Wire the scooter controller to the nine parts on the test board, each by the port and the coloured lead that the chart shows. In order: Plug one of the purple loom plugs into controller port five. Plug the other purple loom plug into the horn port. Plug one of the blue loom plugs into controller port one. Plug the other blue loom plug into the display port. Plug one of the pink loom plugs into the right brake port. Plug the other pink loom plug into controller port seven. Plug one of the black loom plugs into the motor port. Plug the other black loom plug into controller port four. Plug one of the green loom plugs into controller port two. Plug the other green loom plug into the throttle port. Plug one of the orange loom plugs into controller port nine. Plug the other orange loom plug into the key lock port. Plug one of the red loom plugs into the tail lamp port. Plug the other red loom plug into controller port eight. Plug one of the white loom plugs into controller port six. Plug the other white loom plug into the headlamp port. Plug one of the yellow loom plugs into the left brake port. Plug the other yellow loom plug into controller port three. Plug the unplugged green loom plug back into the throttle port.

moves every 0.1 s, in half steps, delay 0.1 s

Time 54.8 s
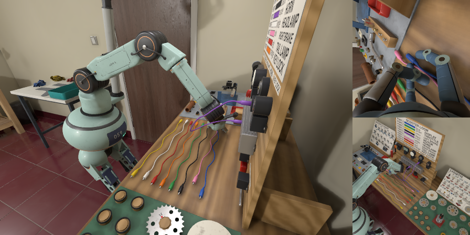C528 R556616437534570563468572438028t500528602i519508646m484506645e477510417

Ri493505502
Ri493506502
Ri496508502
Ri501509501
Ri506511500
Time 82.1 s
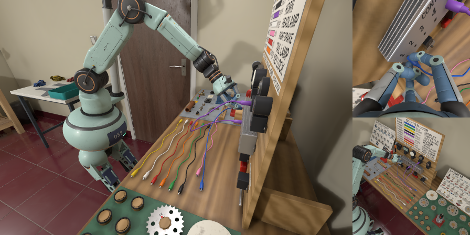C528 R565573406556568453429568515017t500528602i510498642m489501643e460479438

Ri508505499m492505499
Ri511507501m490506500
Ri504506504m497504503
Rt500500498i499505504m501503504
Ri495502503m505501503
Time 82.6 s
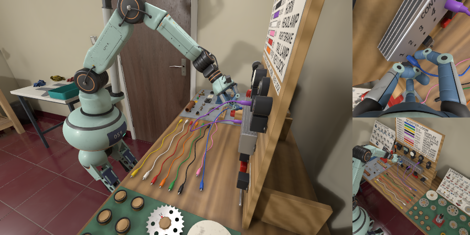C528 R565573406556568453429568515033t500528603i521506642m478508642e459479438

Ri496501502m504500502
Ri498501502
Rm501500501
Rt500500501
Ri499500500
R498498500t500500501
R484496507t500500501
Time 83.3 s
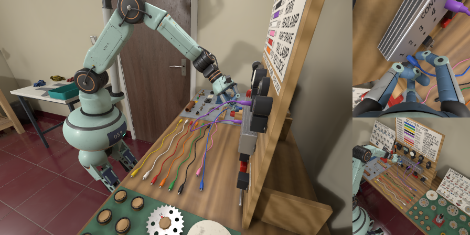C528 R565573406556568453429568515029t500528601i517510647m483509646e459479438

R475492512
R481494509
hold
hold
hold
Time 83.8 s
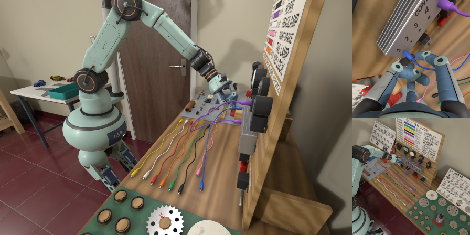C528 R561571408556568453429569515029t500528602i517509646m483509646e457476439

Ri492495500m509496500
Ri482490490m518490490
Ri482490490m518490490
Ri484491489m517490488
Ri483492487m517492487
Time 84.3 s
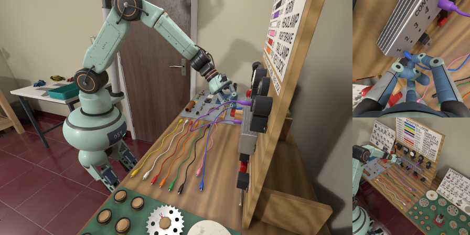C528 R561572408556568453429568515014t500528602i508503643m492503643e457476439

Ri482494488
Rt500500499m517494488
Rt500500498i482496488
hold
hold
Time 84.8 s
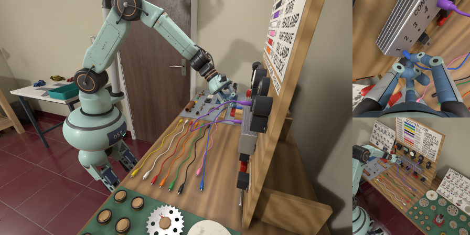C528 R560572408555568453428568515014t500528601i508500642m492501642e457476439

hold
R510498497
R516498497
R522498495
R525498490
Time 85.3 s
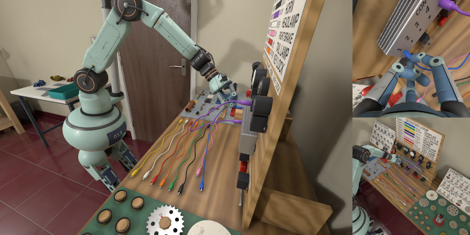C528 R561571408555569453428568515014t500528600i509502643m492503642e457476439

R527500488t500500502
R525496490t500500501
R523496490t500500499
R521498489t500500499
R519498491
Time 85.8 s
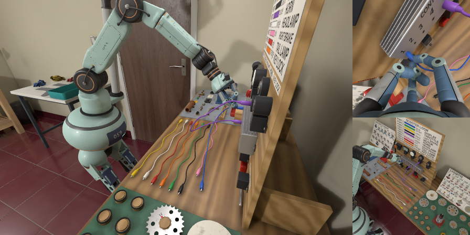C528 R563571408555569453428567515018t500528601i509508644m492509643e458478439

R515500491
R502504496
R488508501
R490506503
Rt500500502
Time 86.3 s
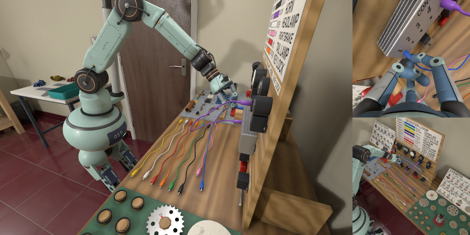C528 R562572408555569453428568515014t500528601i508501642m492502642e458477439

R498498500i482497488m517496489
Rt500500499
Ri502502499m499502499
Ri509505499m491505499
hold
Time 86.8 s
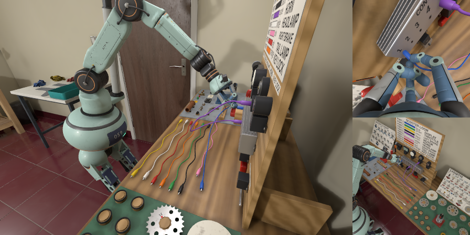C528 R562572408556568453429568515014t500528600i508501641m491501641e457477439

Rt500500501i509505500m491505499
Ri507506504m494505504
Rt500500502i502504505m498504505
Ri499502504m502502504
Ri498501502m502501502
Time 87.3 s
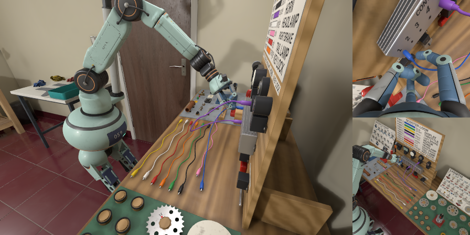C528 R561572408556568453429568515031t500528602i519509645m481509644e457476439

Rm502500501
Ri499501501m500501501
hold
Rm500500501
hold
R498498502
R483488509
R463476519
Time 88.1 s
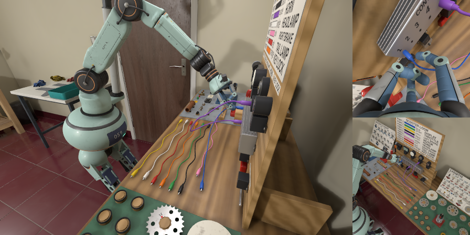C528 R561572408556568453429568515029t500528602i517510647m483509647e457476439

R436468526
R410470530500504500500
R388480528502516498500
R373492519502530498500
R370502507504544494500
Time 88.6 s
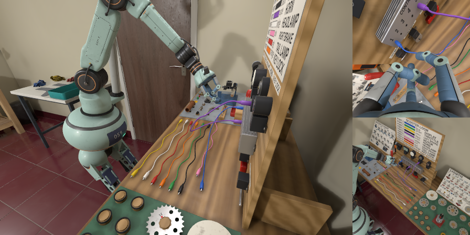C528 R542565415555567450431570518029t500528602i517510647m483509647e442465442

R377514492505554492500
R386528472505558492500
R393540453505560492500
R407550436505562492500
R423558425505562492500
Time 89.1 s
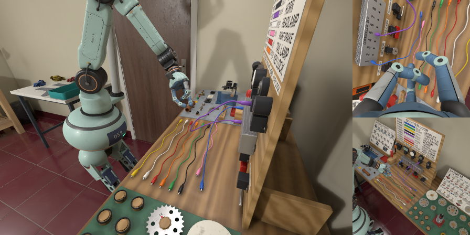C528 R508570410533566432454573550029t500528602i517510647m483509647e433461444

R436564416505560492500
R446568409503560490500
R453574405503558490500
R460578407505552492500
R468582408504542494500
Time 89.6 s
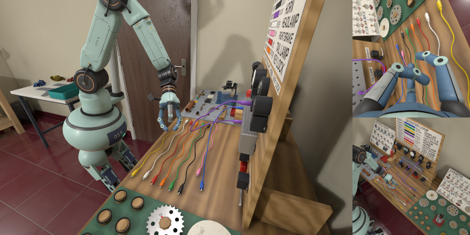C528 R490587387499568427495573568029t500528602i517510647m483509647e447469436

R482580417502526494500
R517566431500514496500
R556542444
R591520450
R609504452
